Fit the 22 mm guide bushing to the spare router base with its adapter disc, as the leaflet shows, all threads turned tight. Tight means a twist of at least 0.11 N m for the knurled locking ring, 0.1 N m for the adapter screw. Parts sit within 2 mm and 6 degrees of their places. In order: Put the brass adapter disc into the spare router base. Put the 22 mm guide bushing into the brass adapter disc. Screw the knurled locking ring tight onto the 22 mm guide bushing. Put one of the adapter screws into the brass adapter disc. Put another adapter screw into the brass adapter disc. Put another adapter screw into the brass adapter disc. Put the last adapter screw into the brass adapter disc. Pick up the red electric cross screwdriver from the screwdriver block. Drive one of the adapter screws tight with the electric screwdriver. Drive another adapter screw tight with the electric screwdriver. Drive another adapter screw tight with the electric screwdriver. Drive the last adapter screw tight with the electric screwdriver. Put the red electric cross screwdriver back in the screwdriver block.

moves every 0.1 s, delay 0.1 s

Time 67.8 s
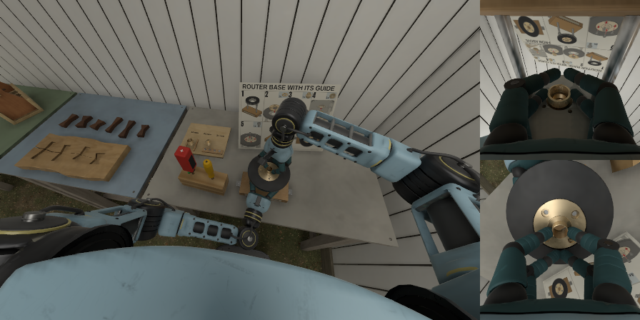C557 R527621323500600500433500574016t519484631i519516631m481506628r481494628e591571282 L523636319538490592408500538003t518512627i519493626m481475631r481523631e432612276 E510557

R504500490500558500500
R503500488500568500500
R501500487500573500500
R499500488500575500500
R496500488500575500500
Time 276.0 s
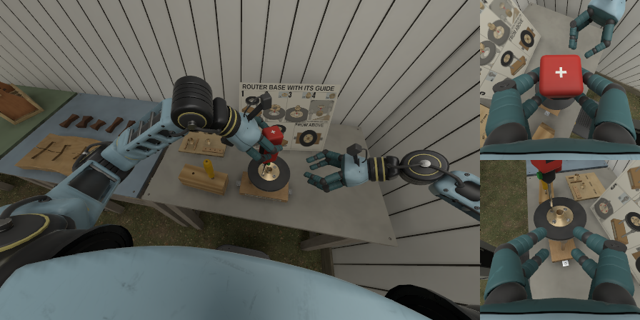C557 R552606309423557529535500593035t518474630i519526631m481525631r481475631e624559225 L516583316570569518526499403035t519525630i519475631m481475630r481526631e414586301 E510557

hold
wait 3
L500502498
L500500499500501500500
L500499498500498500500
L500498498500496500500
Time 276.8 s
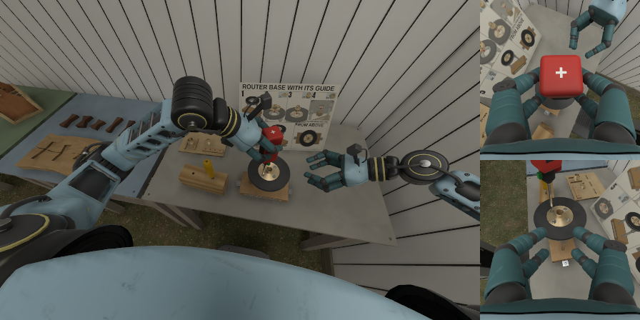C557 R552606309423557529535500593035t518474630i519526631m481525631r481475631e624558224 L516582316569570519527499404035t519525630i519475631m481475630r481526631e414586301 E510557

L500497498500496500500
L500496498
L499493498
L499491498
L503489497500501499500
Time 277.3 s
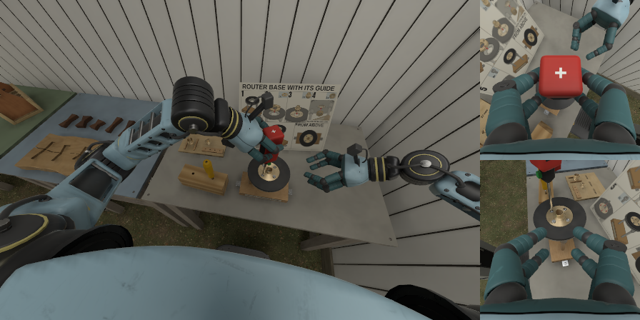C557 R552606309423557529535500593035t518474630i519526631m481525631r481475631e624558224 L516581315568570521531499405035t519525630i519475631m481475630r481526631e415586302 E510557

L508489497500502500500
L516492496500503500500
L522495495500504500500e525501509
L523499495500504499500
L519499495500504499500
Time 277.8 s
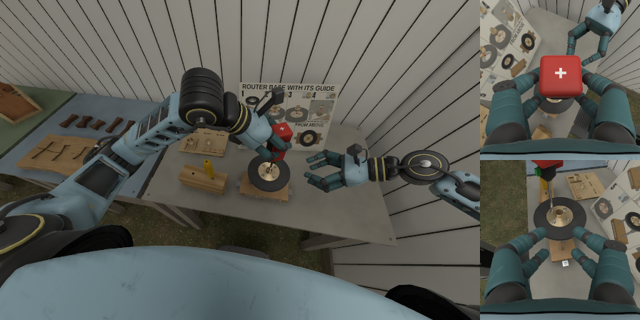C557 R552606309423557529535500593035t518474630i519526631m481525631r481475631e624558224 L523579314569570518527499404035t519525630i519475631m481475630r481526631e423585305 E510557

L512500496
hold
hold
Lt500466483i500548468m500548469
hold
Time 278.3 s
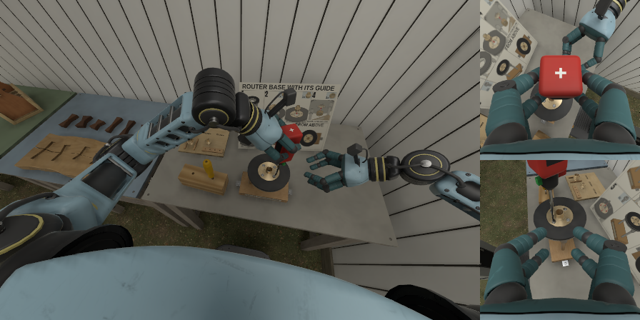C557 R552606309423557529535500593035t518474630i519526631m481525631r481475631e624558224 L526579314570569517525498403035t519526630i519475631m481475630r481526631e425585305 E510557

hold
L499501499501500501500
L499503499502500502500
L498505499
L498506499
L498506499
L498506499
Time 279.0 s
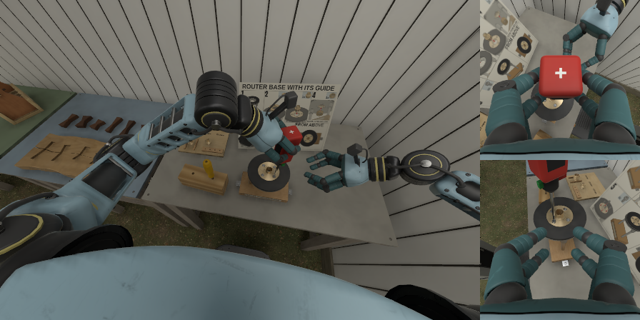C557 R551606309423557529535500593035t518474630i519526631m481525631r481475631e624558224 L526581314569570518525500403035t519525630i519475631m481475630r481526631e425585305 E510557

L498505499
L499506500
hold
hold
hold
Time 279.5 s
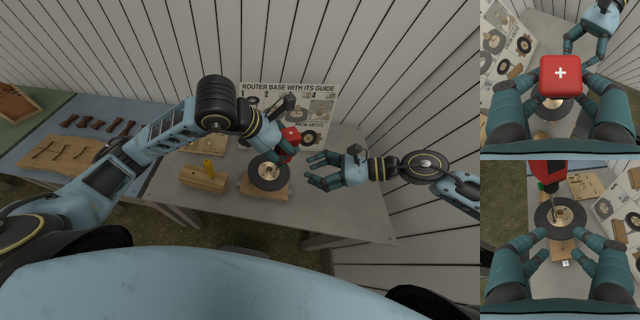C557 R552606309423557529535500593035t518474630i519526631m481525631r481475631e624559225 L526581314569570518525501403035t519525630i519475631m481475630r481526631e425586305 E510557

hold
L499506500
hold
hold
hold
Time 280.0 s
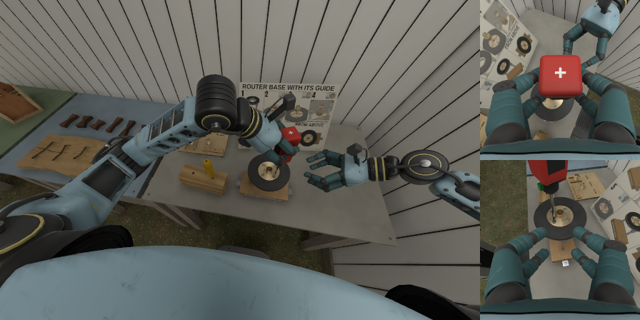C557 R552606309423557529535500593035t518474630i519526631m481525631r481475631e624559225 L526581314569570518525501403035t519525630i519475631m481475630r481526631e425586305 E510557

L500506500
hold
hold
hold
hold
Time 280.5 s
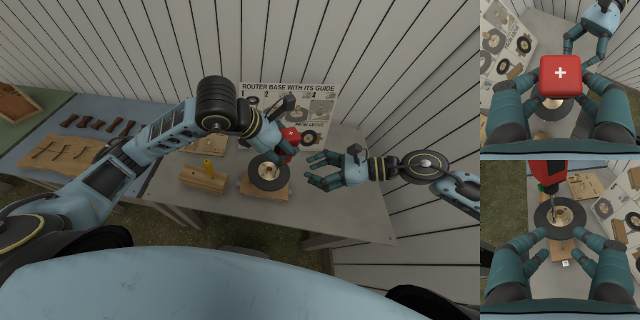C557 R552606309423557529535500593035t518474630i519526631m481525631r481475631e624559225 L526581314569570518525501403035t519525630i519475631m481475630r481526631e425586305 E510557

L499506500
hold
hold
hold
hold
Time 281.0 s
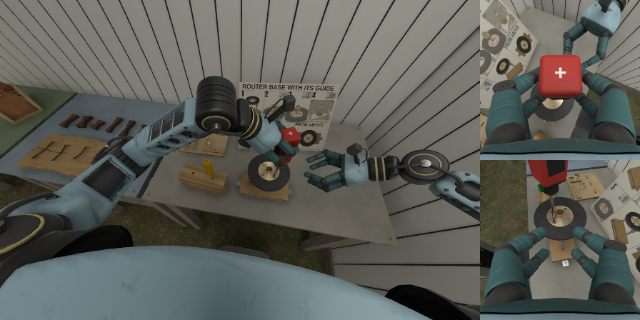C557 R552606309423557529535500593035t518474630i519526631m481525631r481475631e624558225 L526582314569570518525501403035t519525630i519475631m481475630r481526631e425586305 E510557

hold
hold
L499505500
hold
L499505500
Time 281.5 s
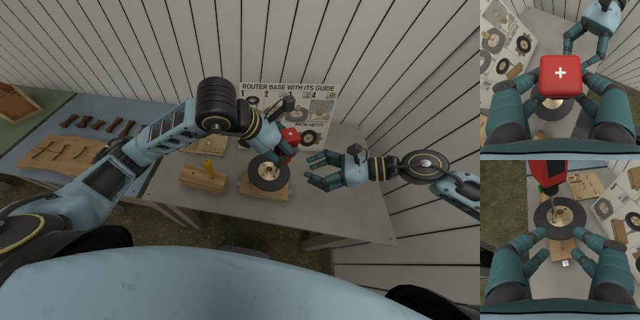C557 R552606309423557529535500593035t518474630i519526631m481525631r481475631e624558225 L526582314569570518525500403035t519525630i519475631m481475630r481526631e424586305 E510557

hold
L499505500
hold
hold
hold
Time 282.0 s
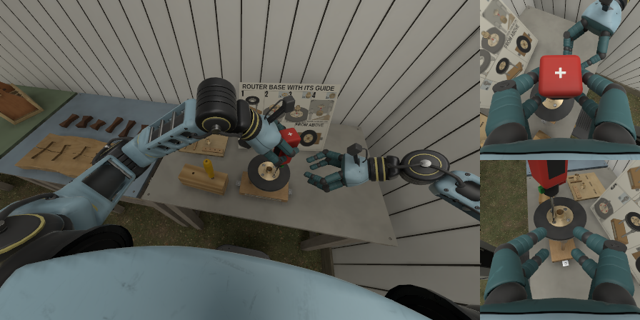C557 R552606309423557529535500593035t518474630i519526631m481525631r481475631e624558225 L526582314569570518525500403035t519525630i519475631m481475630r481526631e424586305 E510557

hold
hold
hold
hold
Lt499467485r500450467
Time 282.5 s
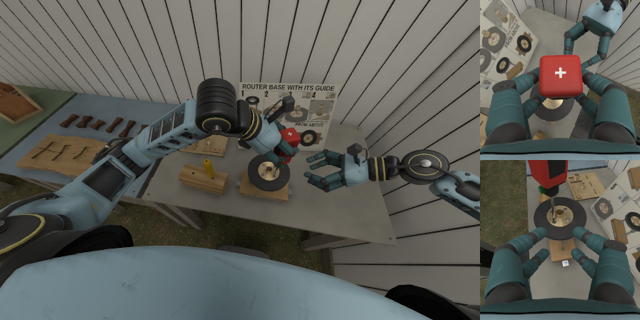C557 R552606309423557529535500593035t518474630i519526631m481525631r481475631e624558225 L526582314569570519527500404035t519525630i519474631m481475630r481526631e424586305 E510557

hold
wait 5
L500502499
L500500500
L500499499500499501500
L499499499501496500500
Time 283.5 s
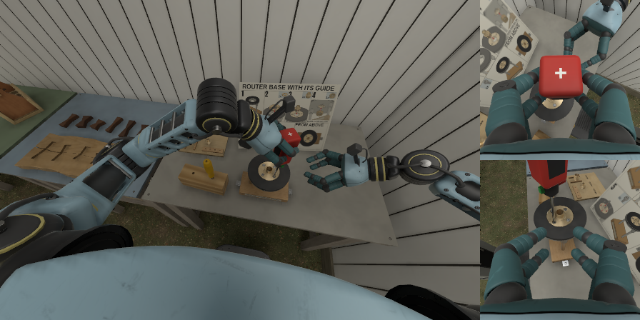C557 R552606309423557529535500593035t518474630i519526631m481525631r481475631e624558225 L526582314569570519527500404035t518525630i519475631m481475630r481526631e425586305 E510557

L499498499501496500500
L499496499
L499494499
L499491499
L498487499
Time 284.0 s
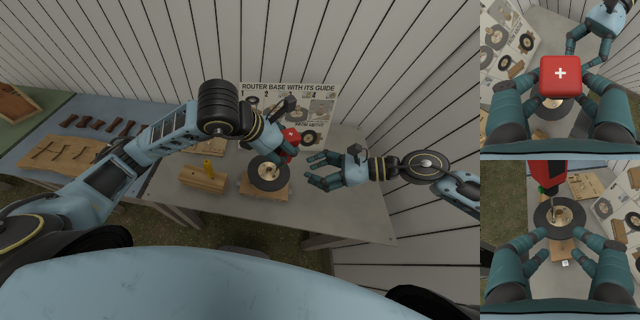C557 R551606309423557529535500593035t518474630i519526631m481525631r481475631e624558224 L526581314568570522530500405035t518526630i519475631m481475630r481526631e426585305 E510557

L496485499
L488484501500503500500
L477484505500507500500
L463487514500510500500
L452490521500512500500e459499486
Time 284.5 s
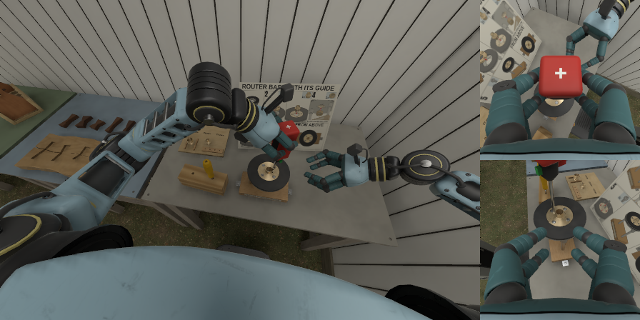C557 R551606309423557529535500593035t518474630i519526631m481525631r481475631e623558224 L521576315569570518525501403035t518526630i519475631m481475630r481526631e421583306 E510557

L443493529500512500500
L438495534500512500500
L434497536500512500500m500548468
L432498535500512500500
L430499532500512500500
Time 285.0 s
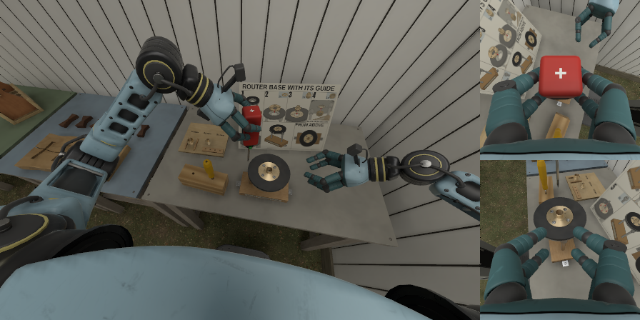C557 R552606309423557529535500593035t518474630i519526631m481525631r481475631e624558224 L498574328571570506509500400035t518526630i519475631m481475630r481526631e404581298 E510557

L428499528500512501500
L427500523500512501500e473492480
L426501518500512501500
L427509511500512500500
L430519503500512500500
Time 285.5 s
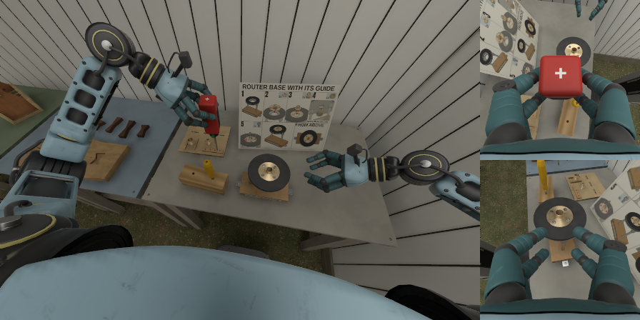C557 R552606309423557529535500593035t518474630i519526631m481525631r481475631e624558224 L471575337571570495493500400035t518526630i519475631m481475630r481526631e393578289 E510557

L439534493500512501500
L451546485500512501500
L464551480500512501500
L475549478499512501500
L483541480499509501500
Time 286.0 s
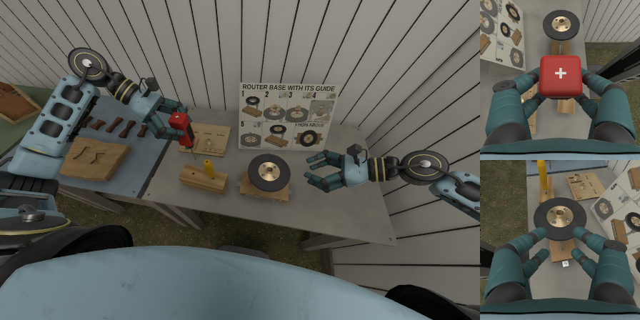C557 R552606309423557529535500594035t518474630i519526631m481525631r481475631e624558224 L452591333569570484477500403035t518525630i519475631m481475630r481526631e385579276 E510557

L488531484
L493519490
L496510494
hold
hold
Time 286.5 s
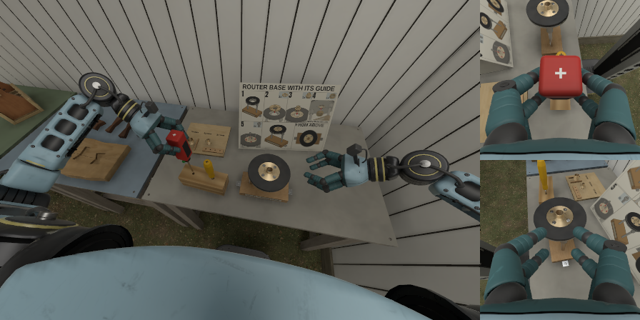C557 R552606309423557529535500593035t518474630i519526631m481525631r481475631e624558224 L449600329568571480473499404035t518525630i519475631m481475630r481526631e383580272 E510557

hold
hold
hold
L500498498
L501498498
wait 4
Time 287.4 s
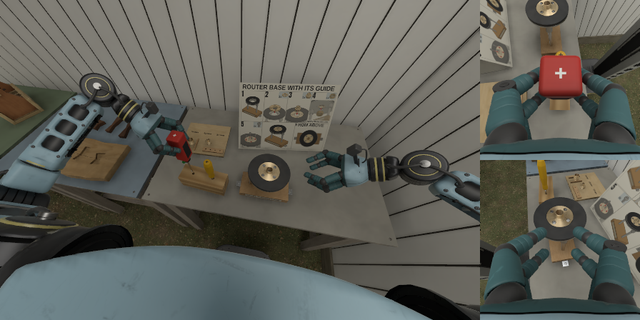C557 R552606309423557529535500593035t518474630i519526631m481525631r481475631e624558224 L449600329568571480473499404035t518525630i519475631m481475630r481526631e383580272 E510557

L500501498
L500504498501500500500
L499509498
L499513498
L499518499
L500523499
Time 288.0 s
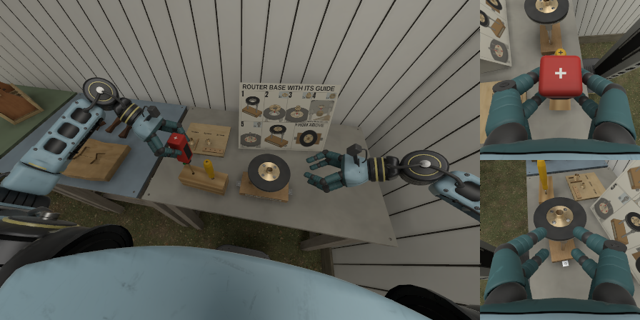C557 R552606309423557529535500593035t518474630i519526631m481525631r481475631e624558224 L449603329568571480472500404035t518525630i519475631m481475630r481526631e383581270 E510557

L500526499
L500528498
L499527499
L499524499
L499519499
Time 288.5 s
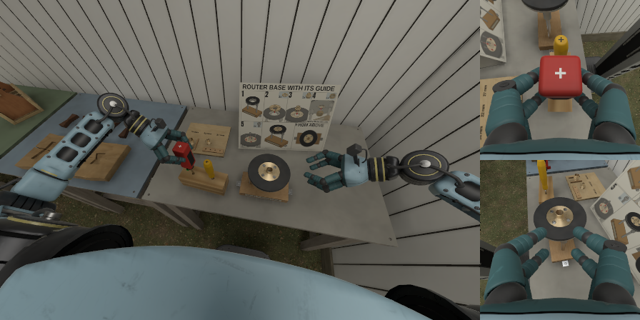C557 R552606309423557529535500593035t518474630i519526631m481525631r481475631e624558224 L449614329568571480472500404035t518525630i519475631m481475630r481526631e384584269 E510557

L500514499
hold
hold
hold
hold
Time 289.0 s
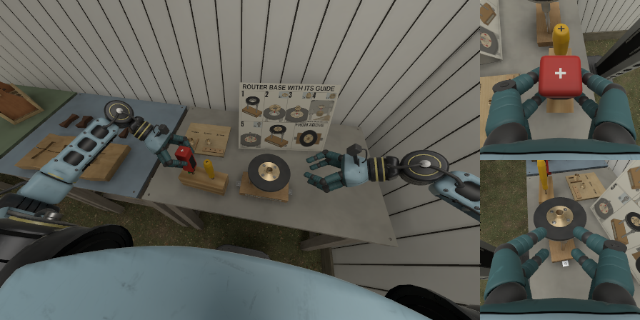C557 R552606309423557529535500593035t518474630i519526631m481525631r481475631e624558224 L449618329568571480473500404035t518525630i519475631m481475630r481526631e384585268 E510557

R502498498 L500499499t501474490i500540478m500540478r500460478
R504496497 Lt500491498i500515496m500515496r500485496
R508494496 Lt500501500i500499500m500499500r500501500
R510492495 Lt499503500i500497500m500497500r500503500
R512491494 Lt500505500i500495500m500495500r500505500
R513490494 L498498499t500517500i500483500m500483500r500517500
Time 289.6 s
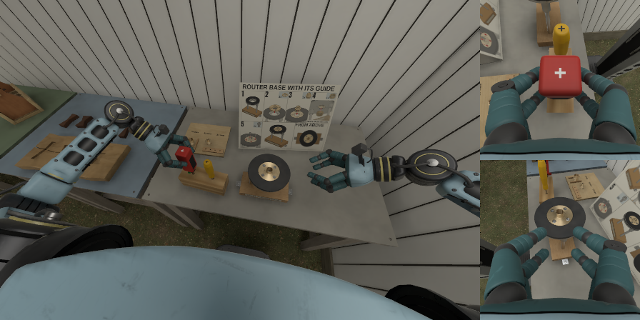C557 R554604308423557529536500593035t518474630i519526631m481525631r481475631e624555223 L449618329568571481473500404042t518529630i519471631m481471631r481529631e384585268 E510557

R513489494 L491492501t500521500i500479500m500478500r500521500
R513489494 L481484503t500516500i500483500m500483500r500516500
R512490495 L471472507t500507500i500491500
R511491495 L465462508
R509493495 L465455508
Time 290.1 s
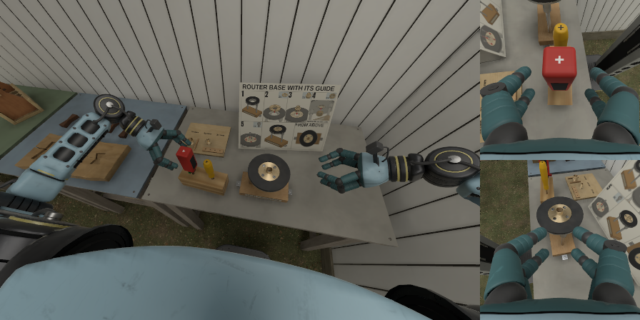C557 R559600306423557529536500593035t518474630i519526631m481525631r481475631e624548220 L442611331568571481473500404081t518549631i519452631m481452631r481548631e382581269 E510557

R507495496 L469454507
L477459505
L483467504
R501499499 L490479501
L495488500
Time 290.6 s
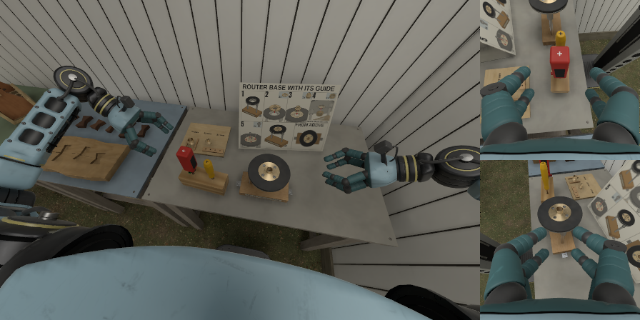C557 R561599305423557529536500593035t518474630i519526631m481525631r481475631e624546219 L433596333568571481473500404081t518549631i519451631m481452631r481548631e380575271 E510557

hold
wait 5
R501500498
hold
hold
hold
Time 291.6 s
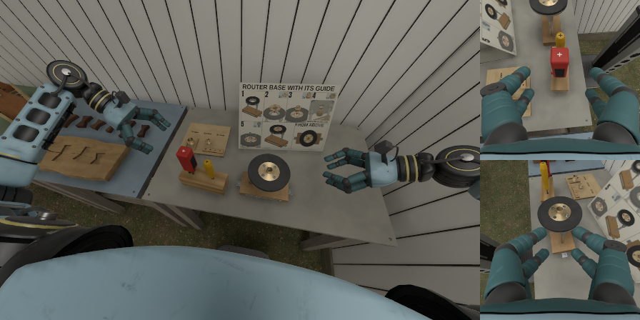C557 R561599305423557529535500593035t518474630i519526631m481525631r481475631e624546219 L432595334568571481473500404081t518549631i519451631m481452631r481548631e380574271 E510557

hold
hold
hold
hold
hold
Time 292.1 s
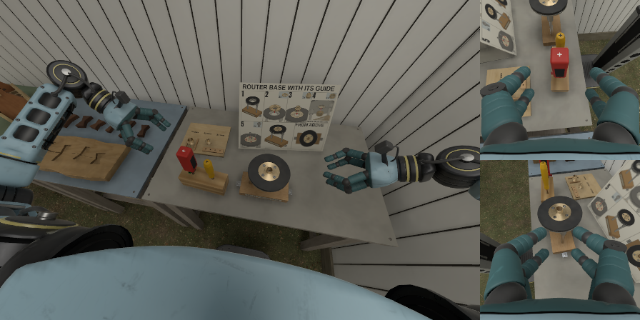C557 R562599305423557529536500593035t518474630i519526631m481525631r481475631e624546219 L432595334568571481473500404081t518549631i519451631m481452631r481548631e380574271 E510557

hold
hold
hold
hold
hold
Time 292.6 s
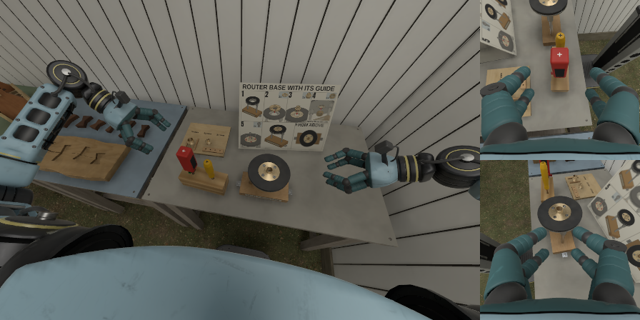C557 R562599305423557529535500593035t518474630i519526631m481525631r481475631e624546219 L432595334568571481473500404081t518549631i519451631m481452631r481548631e380574271 E510557

done
